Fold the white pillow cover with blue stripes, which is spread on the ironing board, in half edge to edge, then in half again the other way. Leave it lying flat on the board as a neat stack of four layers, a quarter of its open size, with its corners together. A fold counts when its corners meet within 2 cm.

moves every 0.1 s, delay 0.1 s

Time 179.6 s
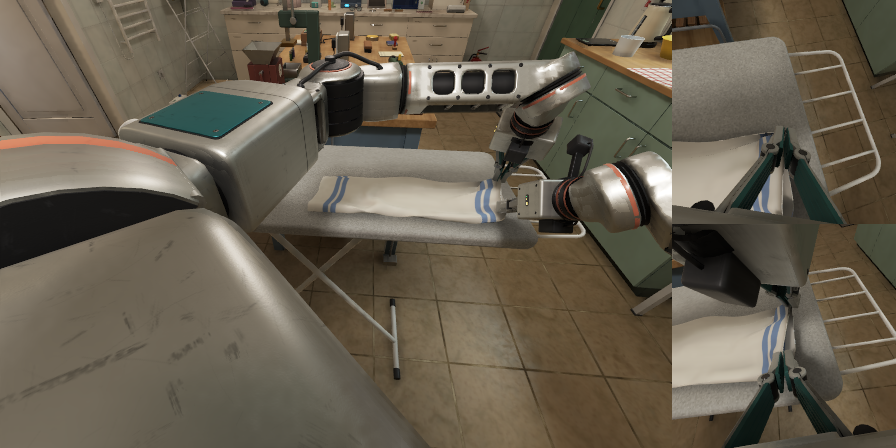C544 R589594364503569572600500496002e610541236 L598593392523589540587500450003e499538361

hold
hold
L501500501
hold
hold
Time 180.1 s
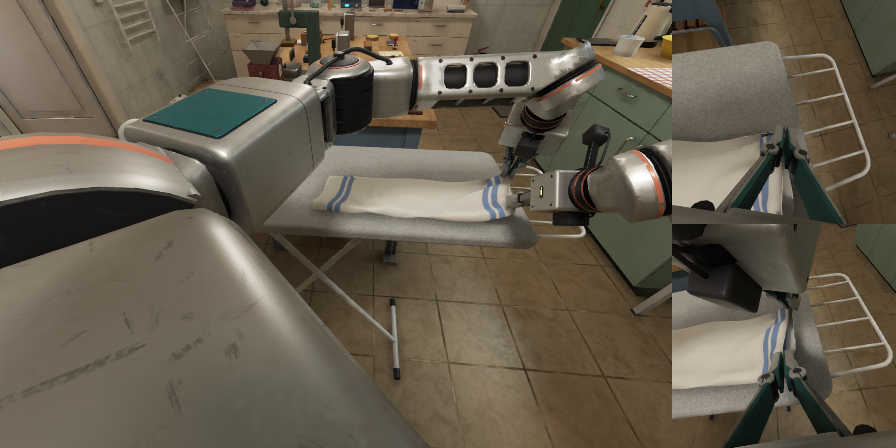C544 R591592364503569572600500496002e610540235 L599591391523589540587500450003e500538360

hold
R509499498502500500500 L510499499501502499500
R520497497504500500500 L520498498502504498500
R534495495507500500500 L533495496504506497500
R543494494509499500500 L543494495505507497500
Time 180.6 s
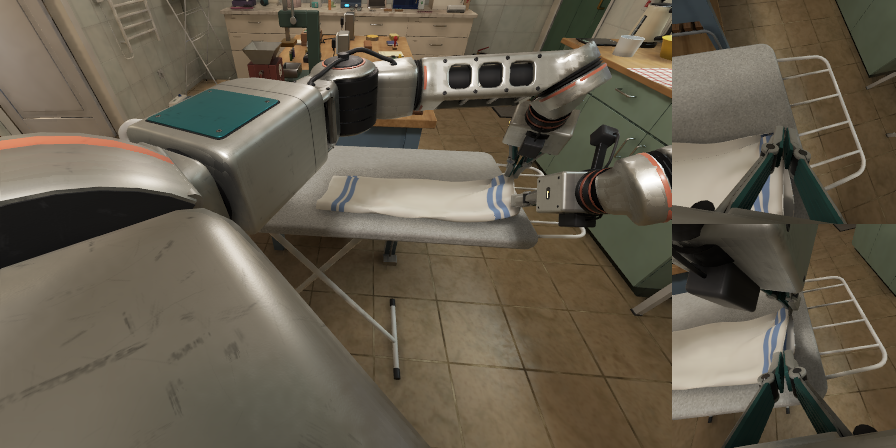C544 R595591364503568574600500496002e612541234 L603590391525588540585499448003e502538359

R551493493509499499500 L551490494506508497500
R556490493509500499500 L555487494505507497500
R551489493507500500500 L550485494504506497500
R543489494 L541485496503504497500
R535489495 L533486497
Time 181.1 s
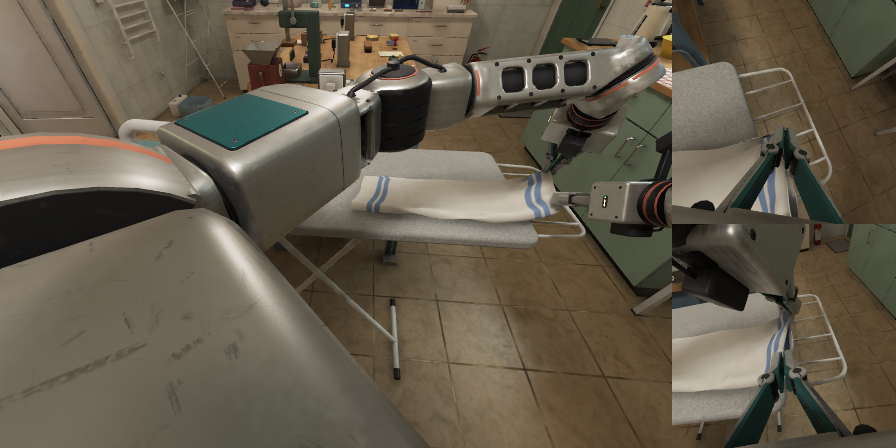C544 R615587361503559581600500497002e619546224 L623585389532585543580500440003e520537343

R531488496501500500500 L527485498502502498500
R526478496501500500500 L514474499
R518465497 L499461501503501499500
R499454500501500499500 L481452504502499499500
R480450503 L467452505501498500500
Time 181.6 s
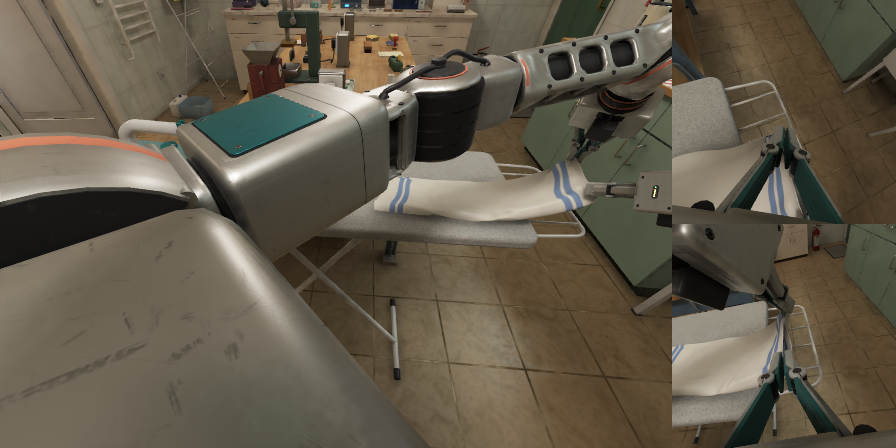C544 R624579360502557582600500497002e621544222 L629576388534583544579500438003e527533334

R464455504500498500500 L457460506499496500500
R454461505500497500500 L450467507498493501500
R446468505500496500500 L445475508497491502500
R441474506500495500500 L442480508496490503500
R439483506500494500500e489483513 L440488508496489503500
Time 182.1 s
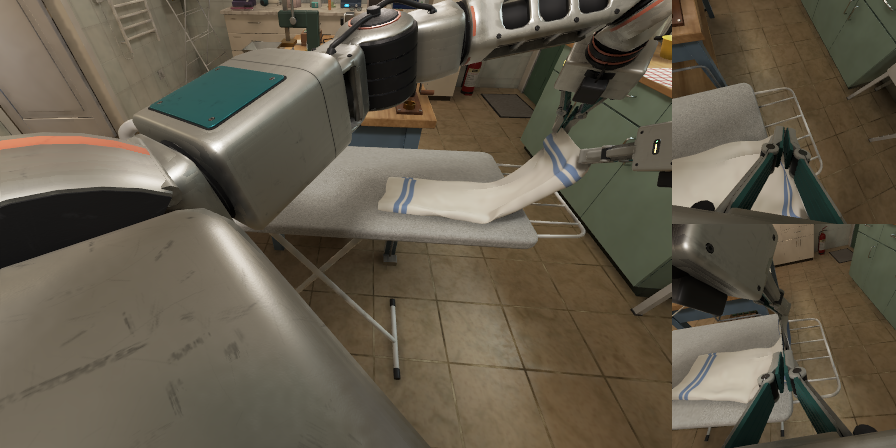C544 R609563362500557582600500500002e619533224 L612561390531583545583499444003e511523350

R439492507500494500500e488488514 L439498509496489503500
R438506507500494500500e487495516 L439510509496490503500
R439516507500494500500 L440519509496490502500e454508528
R441525506500494500500 L442526508497491502500
R443529506500494500500 L443531507497491502500
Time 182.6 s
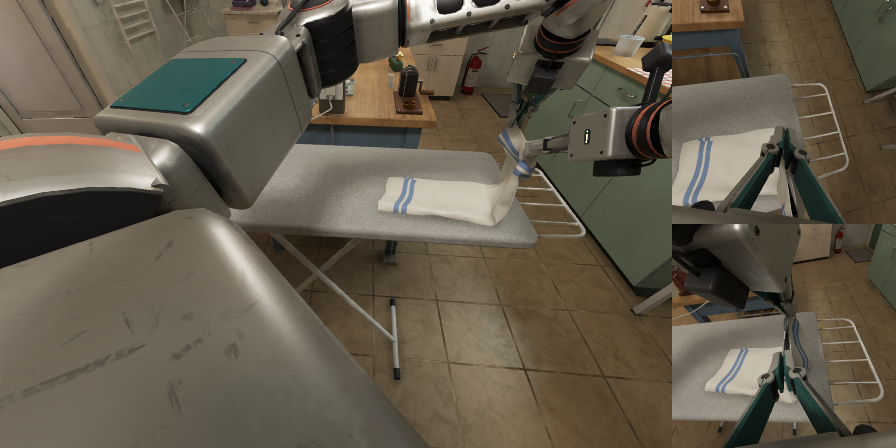C544 R583563365494557582600499508002e613530231 L587563394522586545590499457003e489522364

R445534506500495500500 L445535507497492502500
R447535506500495500500 L447537507497492502500
R452534504500495501500 L451535506497493502500
R459530504 L459531505498494502500
R473521502 L472522503
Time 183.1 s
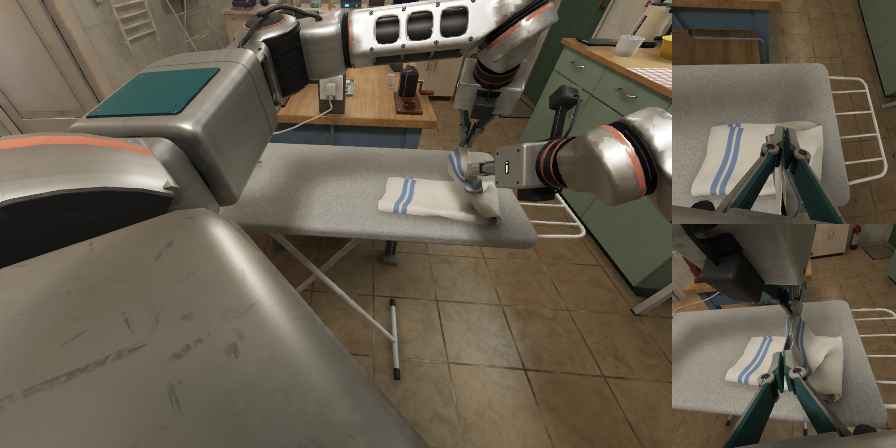C544 R565575367489557581599500514002e609535237 L569575396517588544594499465003e475527370

R485512501500498500500 L484512502499497501500
hold
hold
L499502500
R501500499500500500500
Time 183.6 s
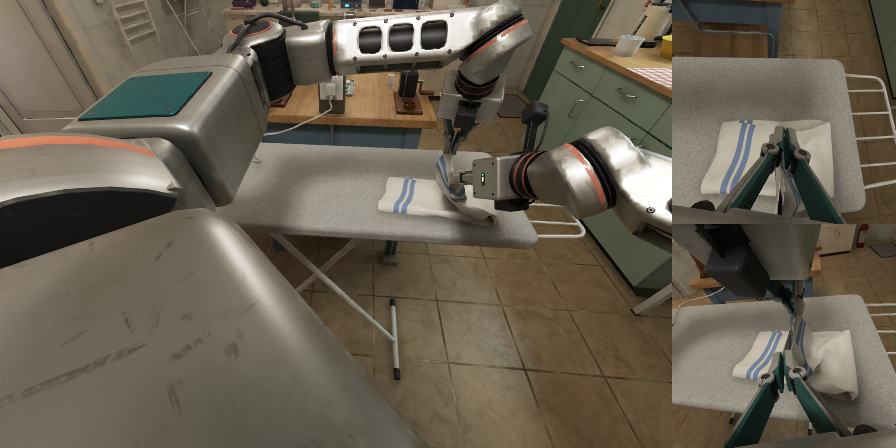C544 R559579368487557581599500516002e606539240 L563578397515589544595500468003e470530372

hold
hold
hold
R494503501500499500500 L493505502499499497500
R487506503501498500500 L486508503497499493500
R477511505501496500500 L477513505495498488500
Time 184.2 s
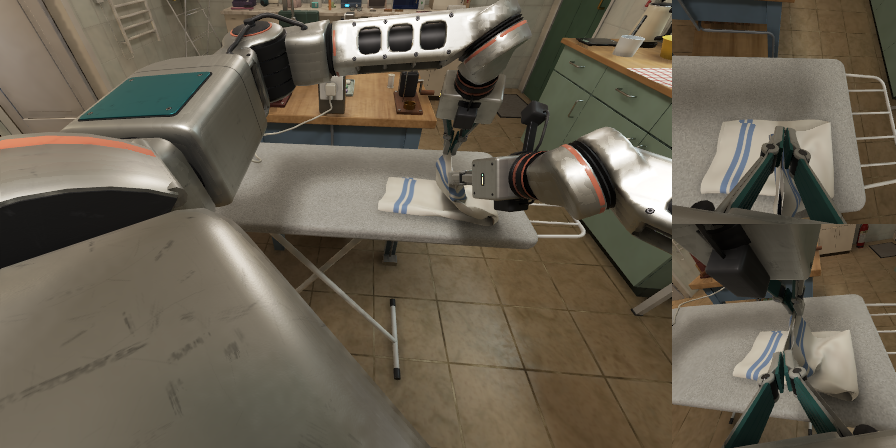C544 R558580368487557581599500516002e606539240 L563579397516589543595498468003e469530372

R471514506502495500500 L471516507493498484500
R467516507502495500500 L467519508492497482500
R465518507502495501500 L465520508492497482500
R463518508502495501500 L464521509492497482500
R463519508501495501500 L464522509492497482500
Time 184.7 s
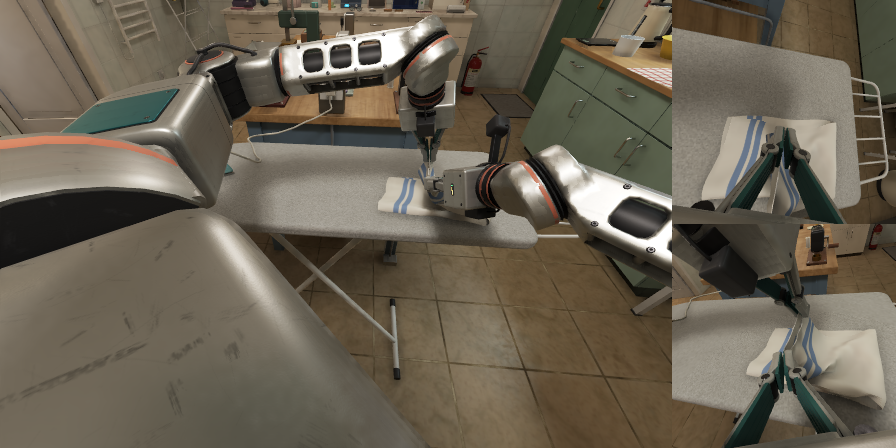C544 R547585370482555581598500522002e601544244 L552585399533587536593476472003e449540374

R466518508 L467521508493497485500
R470517508501498500500 L471518507494497488500
R477514506 L477515506496497492500
R483511504 L483512504497497495500
R491507503 L489508502
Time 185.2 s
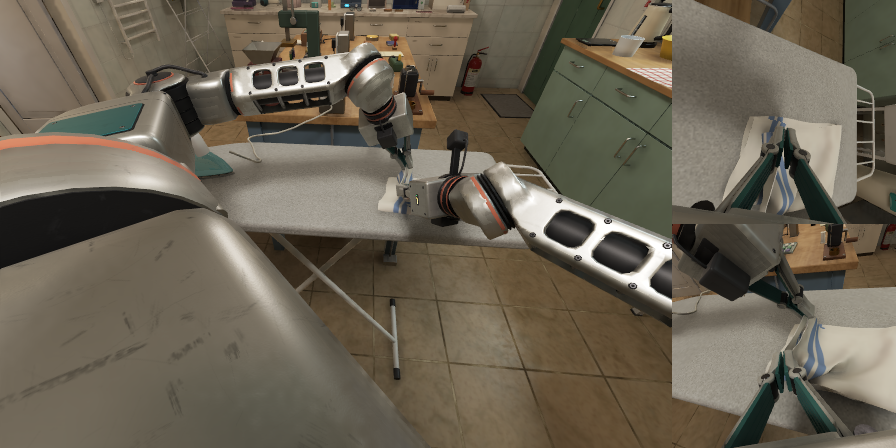C544 R534592374479554581597500525002e593550249 L540593402547583530588457480003e426547370

hold
hold
hold
R500500500
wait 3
R500499499
hold
L501500500
hold
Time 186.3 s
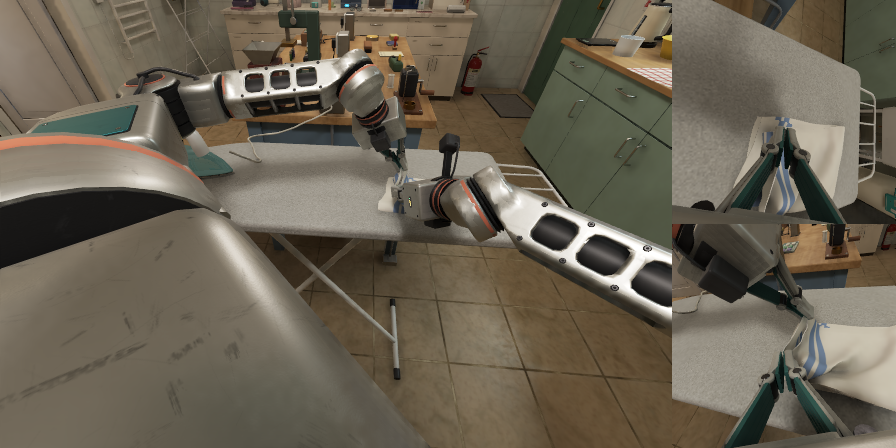C544 R533593374479554581597500526002e592551250 L538594402548583530588456481003e424547370

hold
hold
R504491499e504489499 L505492500501501501500
R510482499499501500500e506483498 L512483499
R517471498499502500500e510475496 L520472498502502503500
R522464497498503500500 L526465497502502504500
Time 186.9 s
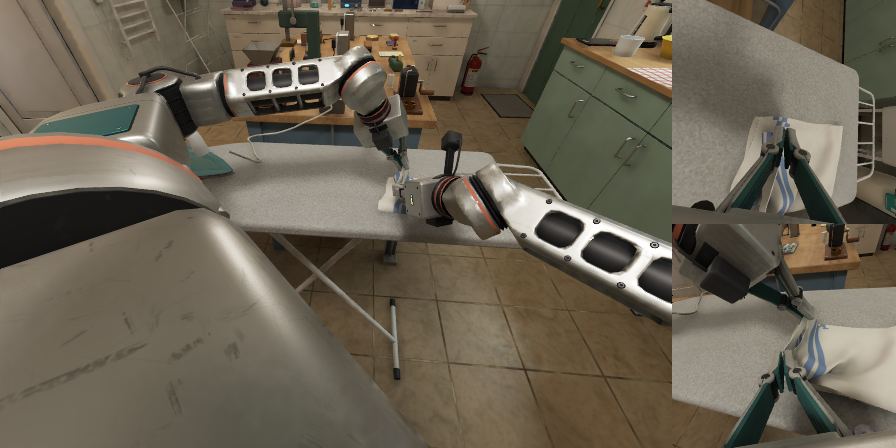C544 R534591374479554581597500525002e593549249 L540592402548583530588457480003e426546370

R527458497499504500500 L532459497503502505500
R532455497498505500500 L537455497503502504500
R536454497499505500500 L543454496503502504500
R538456496498504499500 L546455496
R540458497499504499500 L548458495502501503500
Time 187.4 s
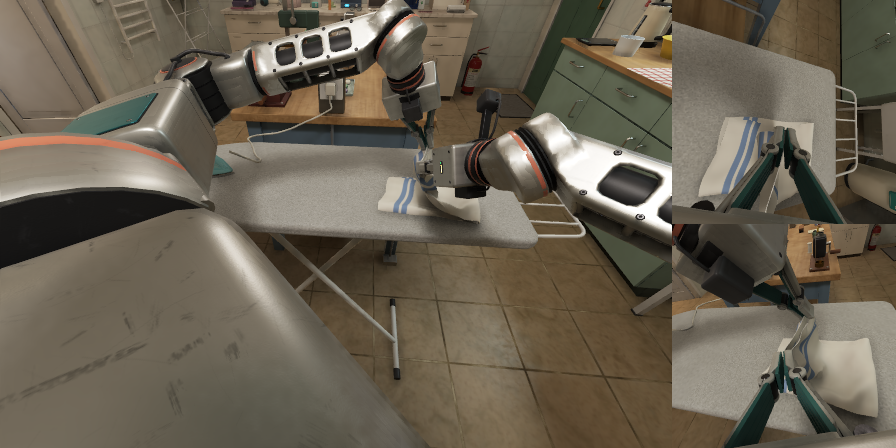C544 R545575373484556581598500520002e597537247 L552576401544584531589462476003e441541374

R542460497499504500500 L550460495
R544463498499505500500 L553464495502501501500
R547466498499506500500 L555468495
R549470498499506500500 L558473495501501500500
R551475498498506500500 L560478495501501499500
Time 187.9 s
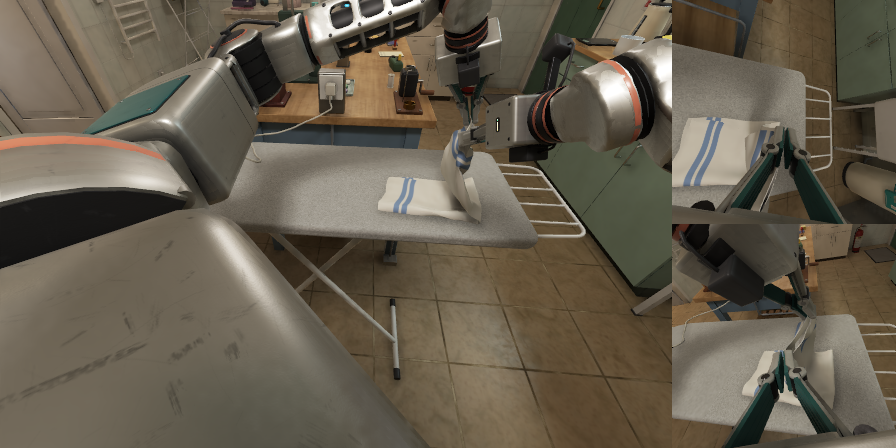C544 R563558372490557581599500512002e603527241 L574559399542585532590466474003e470530372

R555480497499506500500 L562486494501501497500
R557486496499506500500 L563495494500501496500
R559494495499506500500 L562504494499500493500
R558501494499505500500 L556509495497500490500
R546505492 L532508498495500485500
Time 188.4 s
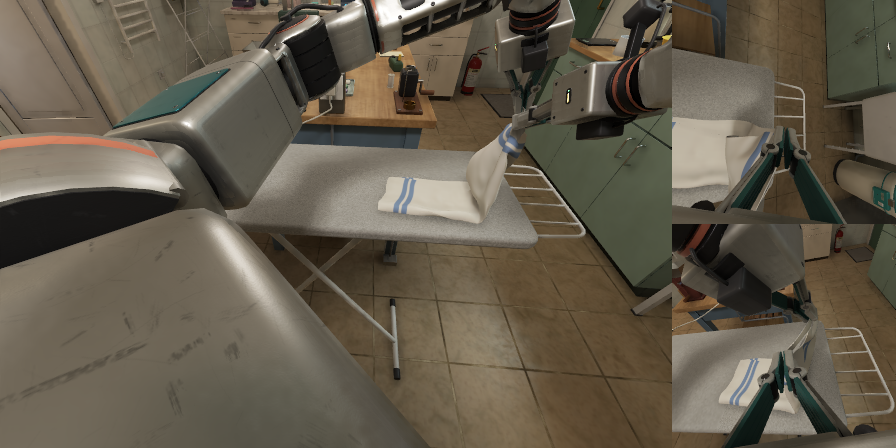C544 R585552371497559581600500504002e608525236 L598555396545584530588462473003e491528364

R528505491500502500500 L503504502493500481500
R497503495501500500500 L475501506491500479500
R468501500501498499500 L457501508491500478500
R449507505501496500500 L448507507491500479500
R442514508501495500500 L444515508492500480500
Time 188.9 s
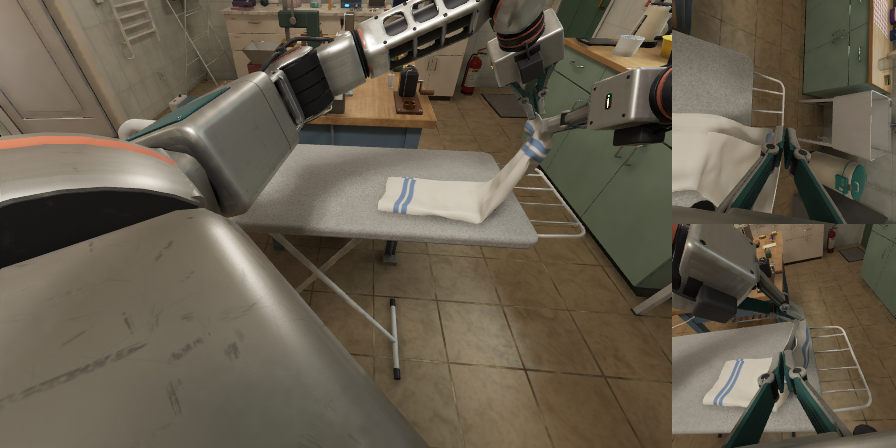C544 R591553369497558581600500503002e610526234 L599557397562575523578441478002e480539370

R442523508501495500500 L444524508493501482500
R445530507501495500500 L445531507495501485500
R448536507501495500500 L448536507496501488500
R451539506500495500500 L451539506497500491500e432521492
R458537505500496500500 L457537505498500493500
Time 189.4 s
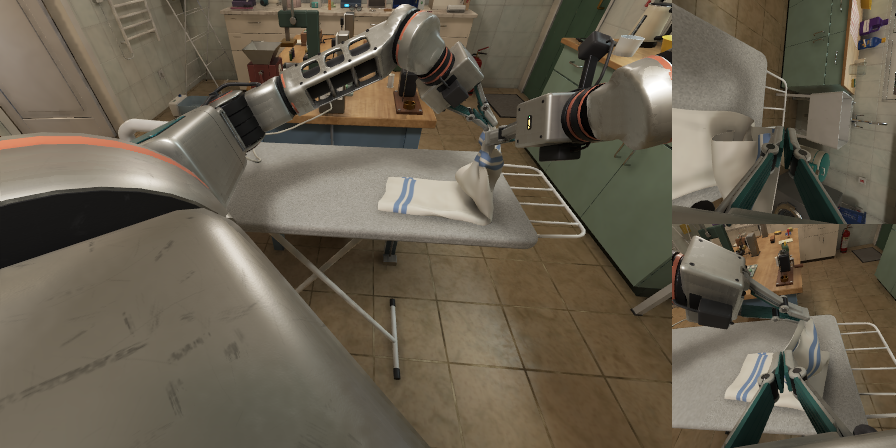C544 R570562372493557582600500509002e605529240 L578566400578560516562423484002e449556373

R465531504500497500500 L464533504498500495500
R474524502 L473525503499500496500
R481518502500498500500 L480519502
R489512501 L488512501
R494506500
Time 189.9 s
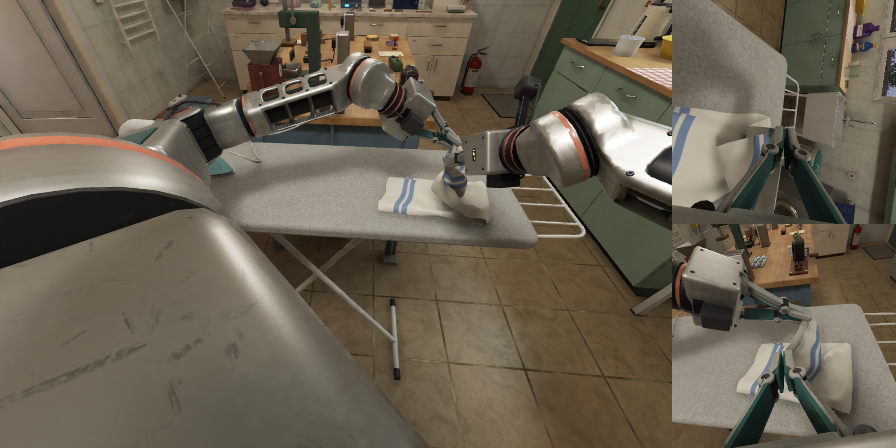C544 R556574374490557581599500513002e600537245 L564579402583554515556418486002e429560369

L497502500
hold
L499500500500500500500
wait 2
R508493498 L507493499501500502500
R517487497500501500500 L514486498502500505500
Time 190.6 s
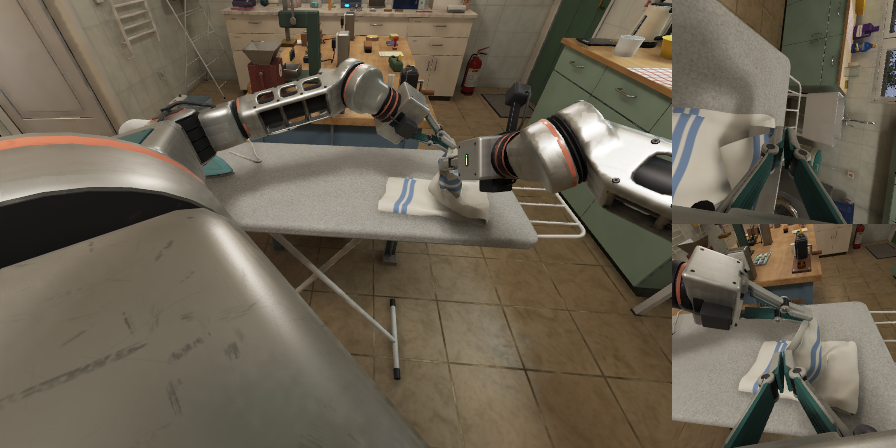C544 R555575374489557581599500514002e600537245 L563580402583554515556418486002e429561369

R530478495500502500500 L525476496504500508500
R538473493499503500500 L532470495505500510500
R547469492499504500500 L539464495507500512500
R553468491499505500500 L545463494507500514500
R559473490499506500500 L552468492509501515500
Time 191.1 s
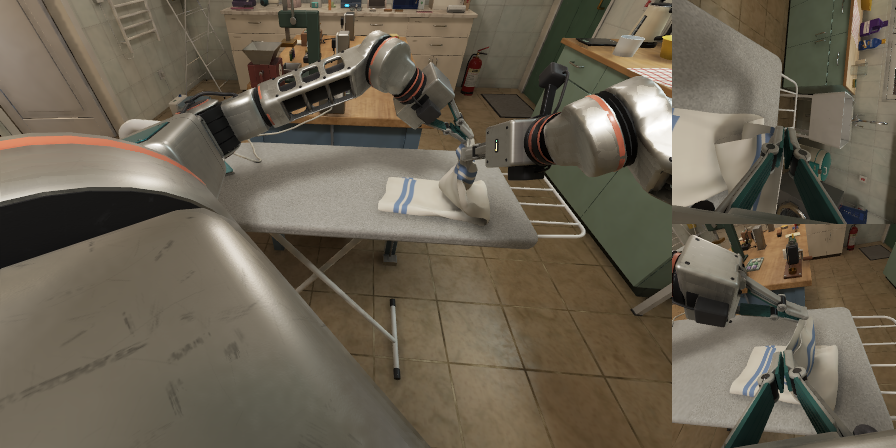C544 R568567372492558581599499510002e605531240 L574570400577562517564426481002e448555373

R563480489499506500500 L558476490509501515500
R566490489499506500500 L561486490510502515500
R567499489500506500500 L562494490511502515500
R567507489500506500500 L562502490512502514500
R566513489500506500500 L561509489512503514500
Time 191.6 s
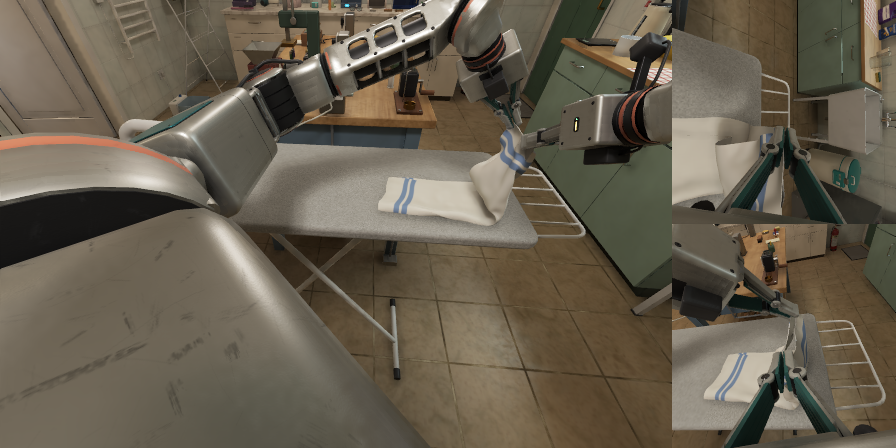C544 R590560368498559581600500503002e611529234 L594563397564573523576441473002e474544372

R563520490500505500500 L559517489511503513500
R559526491500505500500 L556523490510503513500
R551529492500504500500 L548526492509502511500
R542527493500504500500 L540525493508502509500
R531522495500503500500 L529520495506501506500
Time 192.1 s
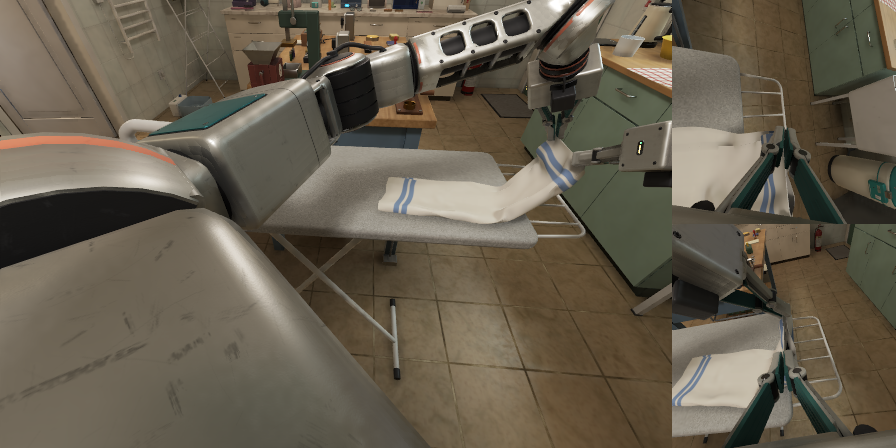C544 R614568364503559581600500496002e617536227 L617569393551580531584461462003e503537358

R522516496 L521515496505501504500
R513510498500502500500 L513510498
hold
hold
L500500500500500500500
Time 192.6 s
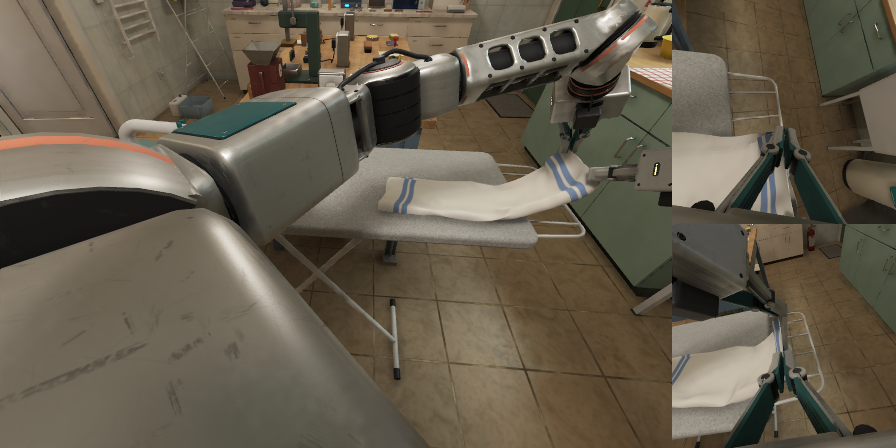C544 R623575363505559581600500493002e618540226 L626575392546581535586469459003e515536349

R500500500
hold
L500500500
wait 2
R494492501 L493492501498500499500
R486483502500499500500 L485484502496499497500
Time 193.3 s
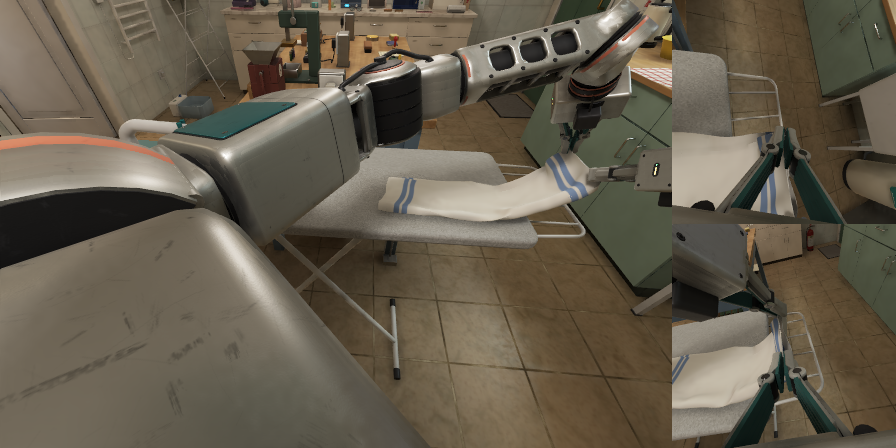C544 R624575363506559581600500493002e618540226 L626575392546581535586469459003e515536349

R475472503 L475473505494498494500
R467465505500498500500 L467468506493498492500
R457464507500498500500 L458467508491497489500
R449466509500497500500 L450470510489497487500
R441473511500497500500 L442476512487496485500
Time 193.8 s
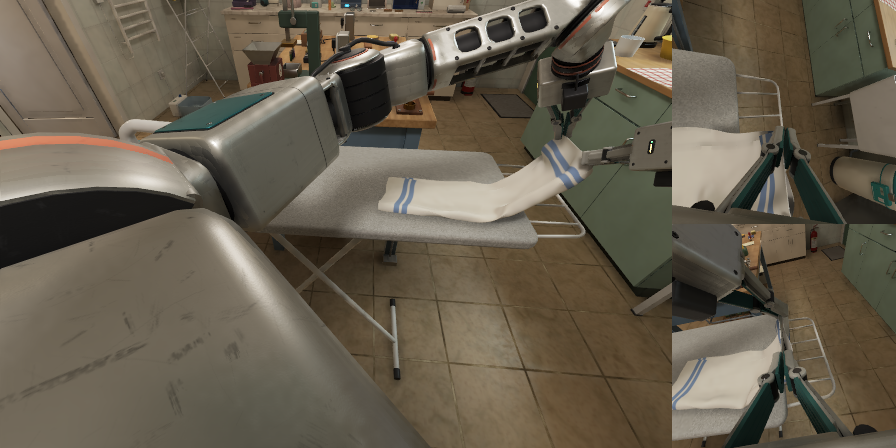C544 R612564365504558581600500495002e616532228 L615564394553579530583458464002e497536362

R437481512500497500500e482479518 L439484513487496483500
R438499511500497500500 L439499513487497483500
R440516511500496500500 L441515512488498483500
R445532510500496500500 L444530511489498483500
R449540509500496500500 L447540510491499485500
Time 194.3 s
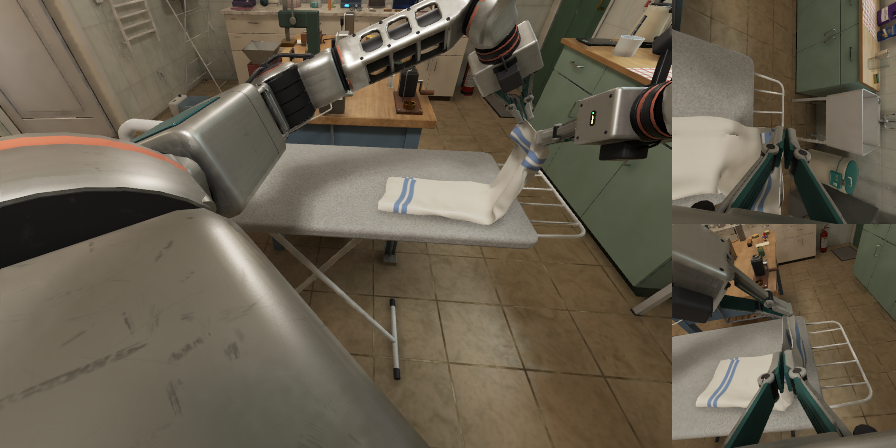C544 R588560369501559581600500499002e609528235 L592562398569569521572435477002e466549373

R453544508500497500500 L450546508493499488500
R456544507500497500500 L453548507495500491500
R464539506500497500500 L460544506
R470534504 L467539505
R479525503500498500500 L475530504
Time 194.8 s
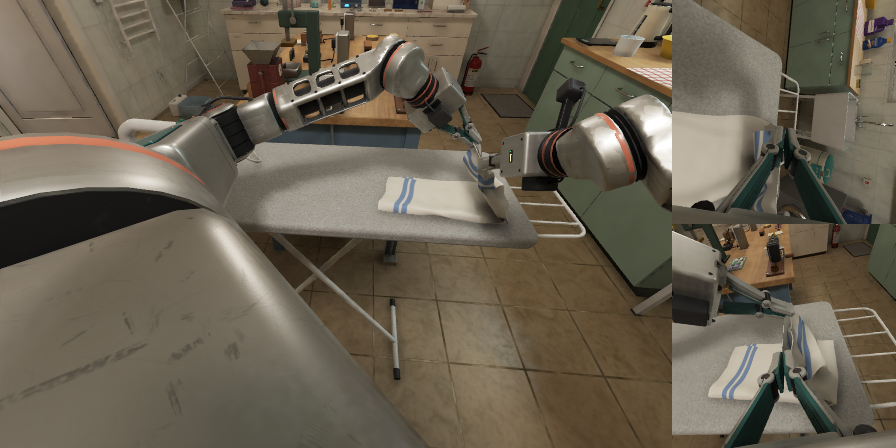C544 R572575372497559581600500503002e605535241 L574578401578561517563424483002e444561372

R484519502 L482523503
R491511502 L489514502
R495506501
hold
hold
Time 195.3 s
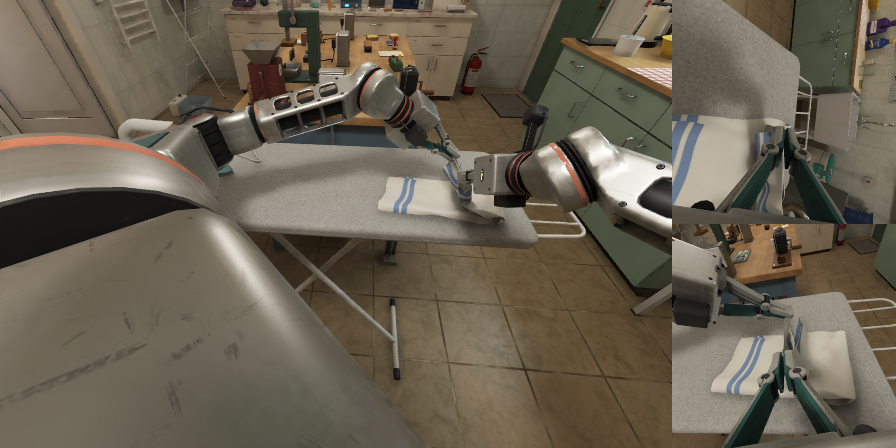C544 R566583373496559581600500505002e602540243 L567586402578560516562423484002e436563370

hold
R495502501500499500500 L495504501
R489504502501498500500 L489507502
R481507503501496500500 L482512503
R476509504501496500500 L477514504
R472511505502495500500 L473517505
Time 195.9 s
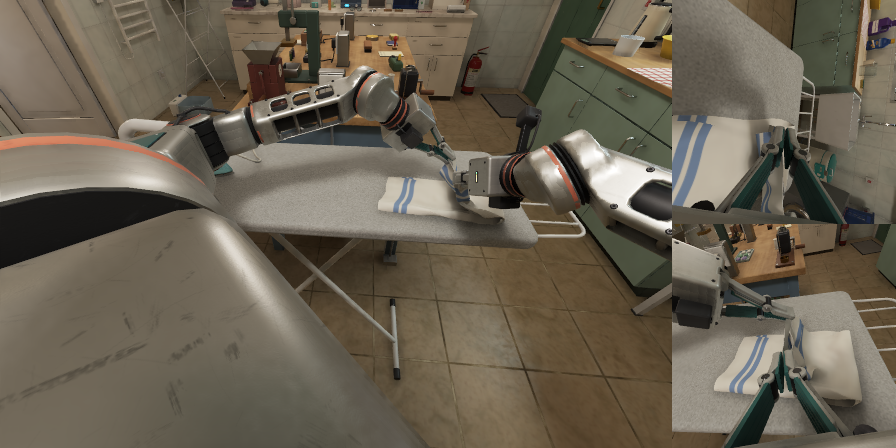C544 R563584374495558581600500507002e601541244 L564588403578560516562424484002e433563370

R469512506502495500500 L470517505
R471512506502495500500 L471516505
R475509505501496500500 L474514505
R480508503501496501500 L480510503
R486505502 L485507502
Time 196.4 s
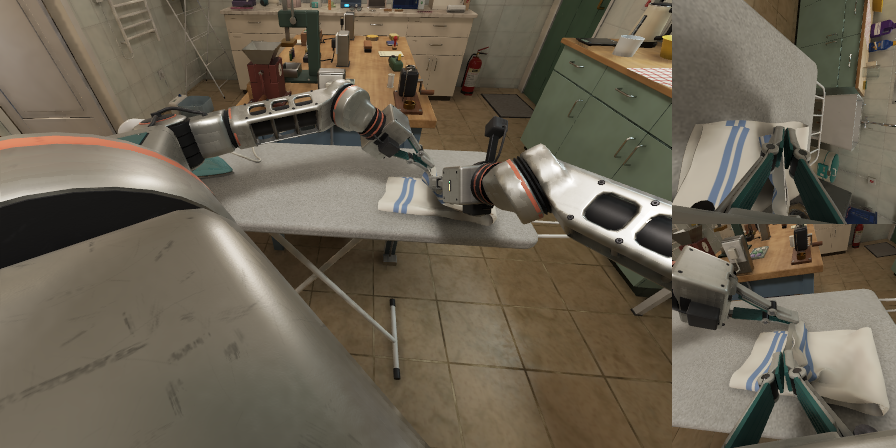C544 R551589376489557582599500514002e596545248 L553595405578560516562424484002e421561367

R491503501 L491504502
L496503501
hold
hold
hold
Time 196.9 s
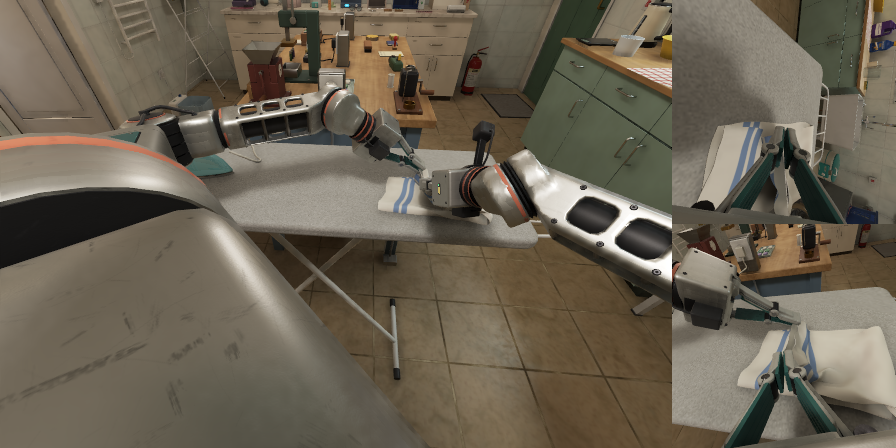C544 R548590376487556582599500515002e595546248 L550596405578560516562424484002e419561366

R495501501500499500500 L498500501499500499500
R490502502500498500500 L495499502499500497500
R484503503500497500500 L492499503498500496500
R480504504501496500500 L491498504498500495500
R479504504501496500500 L491498504498500495500
R480505504502496500500 L491498504498500495500
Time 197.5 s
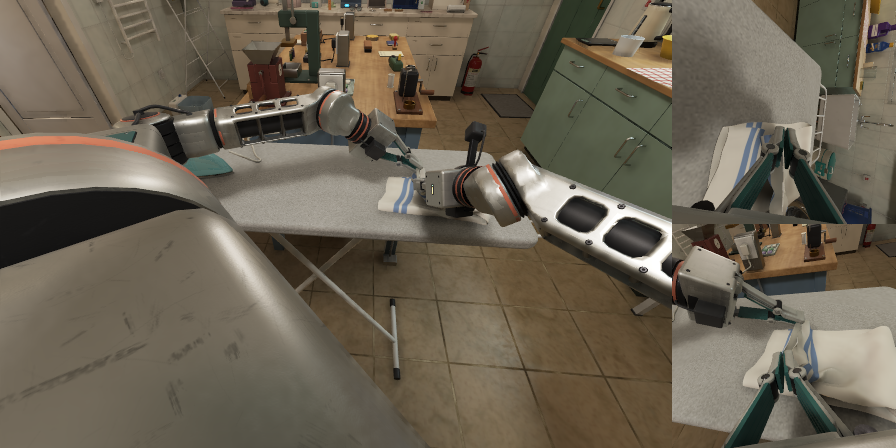C544 R543591377484556582598500519002e592548250 L547596406581557515559421485002e416560365

R484504504 L492499503499500495500
R487504503501497500500 L494499502499500496500
hold
hold
hold
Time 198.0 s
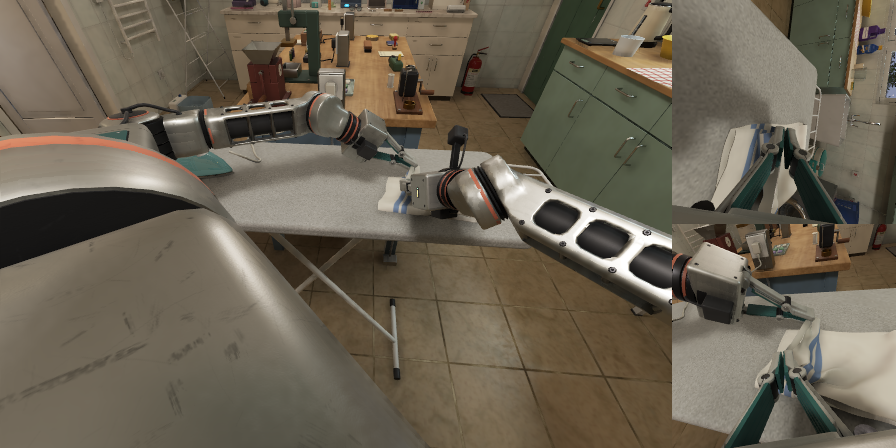C544 R538592379482555582598500522002e590549251 L545596407583553514555418486002e413559364

hold
R502499499500501500500 L503500500502500503500
R505499499 L507500499503500506500
R509498498499502500500 L511498498505500510500
R512498498499502500500 L514498498507499513500
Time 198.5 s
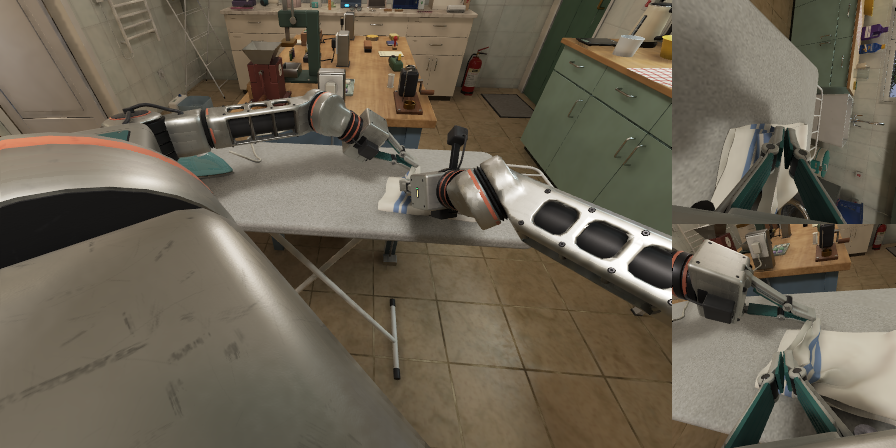C544 R539592379482555582598500521002e590549251 L546596407581557515559421484002e415559365

R513498497499502500500 L515497498508499516500
R514498497499502500500 L516497497508500517500
R514498497499502500500 L516497498507500516500
R513498497 L515497498506500514500
R511499498500501500500 L512498499505500512500
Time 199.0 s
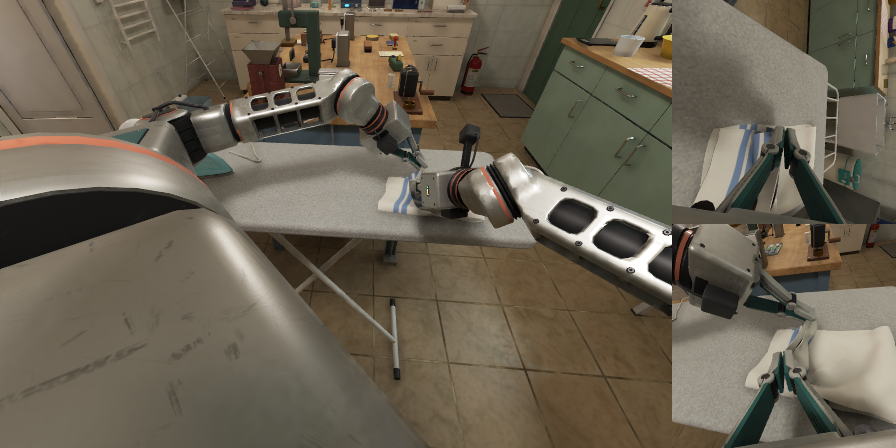C544 R544592378485556582598500518002e593548250 L552595406568571521574436477002e428560369

R509499498500501500500e505495497 L509499499504500510500
L506500499
hold
L501500500501500501500
hold
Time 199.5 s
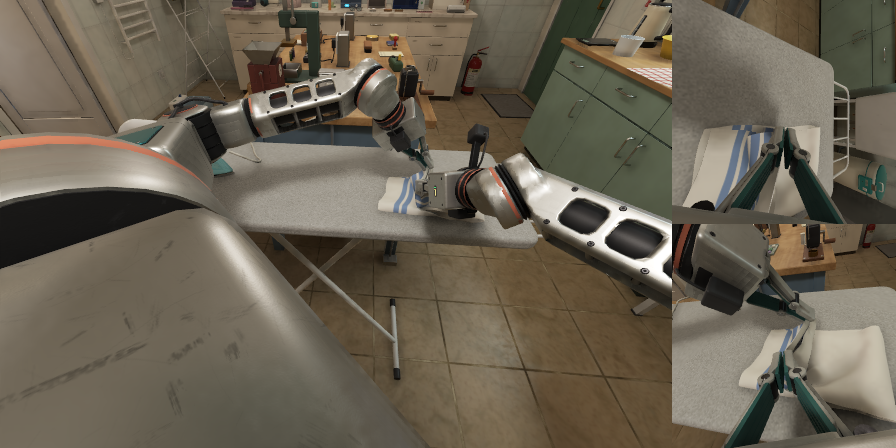C544 R546591377486556582598500517002e594547249 L555594405561576523579444475002e434559371

hold
R503491499500501500500 L502490500
R506481498 L503480499
R511469497499502500500 L506467499
R515462495498503500500 L510459497
R523457494498504499500 L518453496
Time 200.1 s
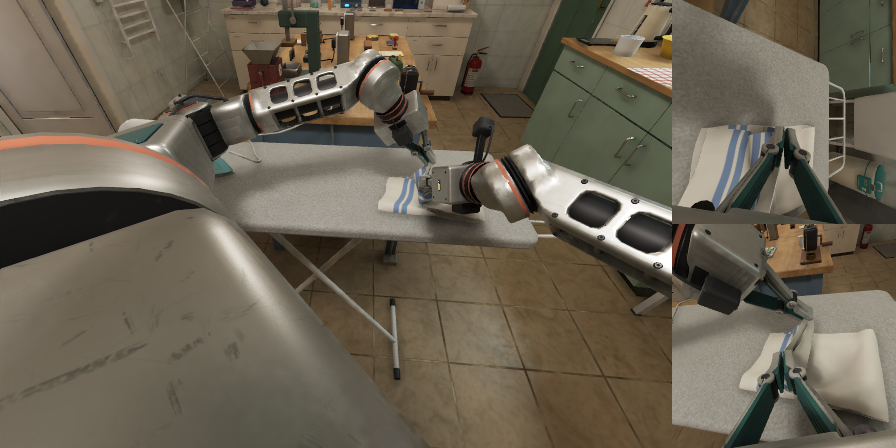C544 R548587377487556582599500516002e595544248 L555589405561576523579444475002e435558371

R530456493498505499500 L527451494
R537456492498505500500 L535451492
R541458491498505500500 L541453491e546478505
R544460490499505500500 L545457490501500501500
R547463490499506500500 L549462490
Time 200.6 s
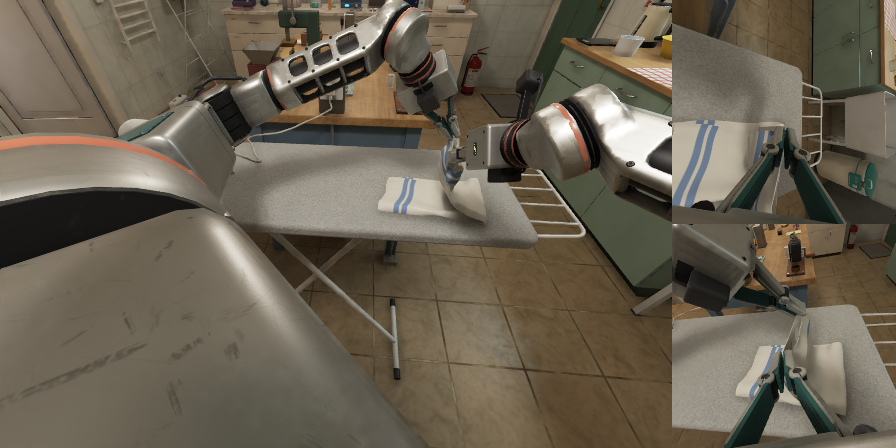C544 R560570374492558581600500510002e600533245 L566571403561576523579444475002e448551374

R551468489499506500500 L553468490502500502500
R555474489499506500500 L556474490503500503500
R558478490500505500500 L558481490504500504500
R560483490500505500500 L559486490505501505500
R561492489500504500500 L558495489505502505500
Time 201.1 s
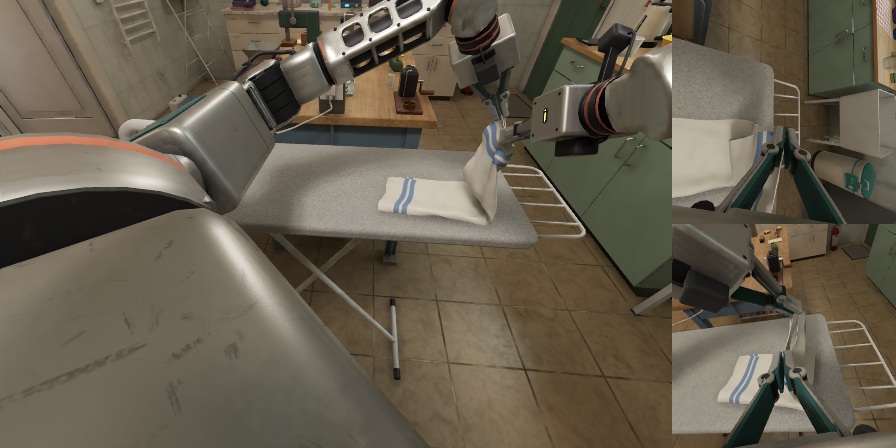C544 R582557370499559581600500502002e608526236 L589558399558577525581448473002e477540371

R562500489500504500500 L557505490506503505500
R560512489500504500500 L554515490507503505500
R558520490500504500500 L552521490507503506500
R555528490500504500500 L547527491508503507500
R551533491 L543530492508503507500
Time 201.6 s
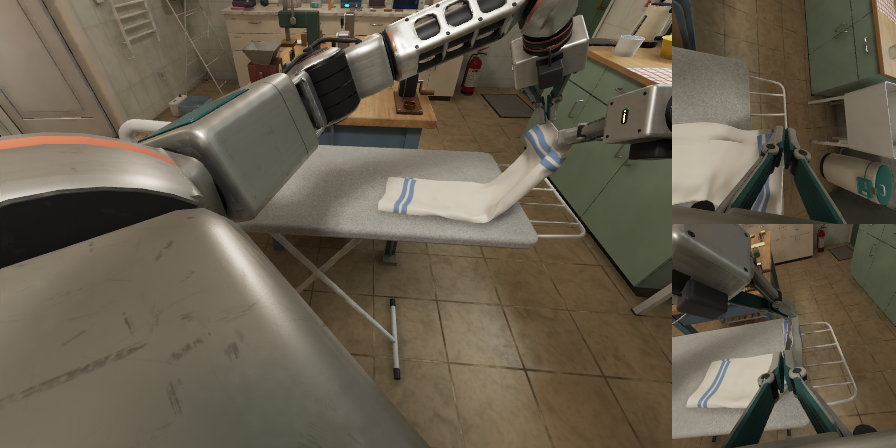C544 R606559366503559581600500496002e615530229 L611561394553580528584457466002e500536360

R543535492 L535531494507503506500
R533533495500502499500 L528528495506502505500
R523526496 L520523497505501504500
R516520498 L514516497504501503500
R510512498500501500500 L508510498503500502500
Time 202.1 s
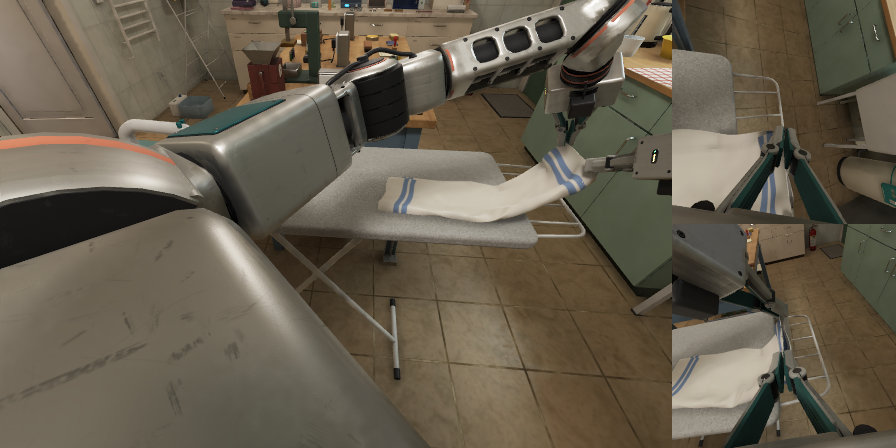C544 R620571363505559581600500494002e618537226 L623572392547582533585466460003e512537352

hold
hold
hold
hold
hold
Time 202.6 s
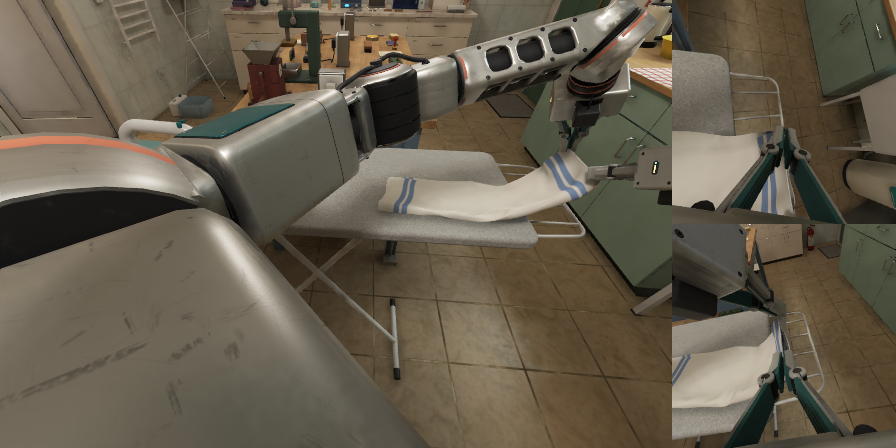C544 R623574363506559581600500493002e618539226 L625574392546582535586469459003e515537349

R494492501 L495494502499500499500
R487483502 L488486503497500497500
R477473504500499500500 L480477505495499495500
R470468505500498500500 L473471506494498493500
R460467508 L466471507492498492500
